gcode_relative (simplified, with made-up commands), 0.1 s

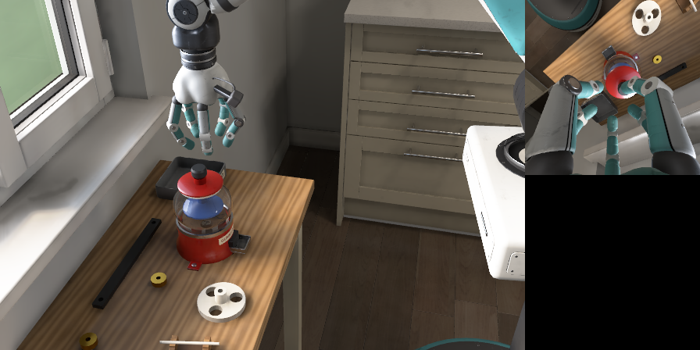R 636 -35 244, -1 -1 -100, 99 -11 -1, 54, tips 0 -36 147, 33 -11 146, 20 28 146, -20 28 146, -33 -10 146. Base. Camera 384 862 801, 14 -81 -57, -99 -14 -4

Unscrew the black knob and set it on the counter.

G91 G1 X4.2 Y4.5 Z-2.8 A0.4 B0.1 C-4.1 S55.8
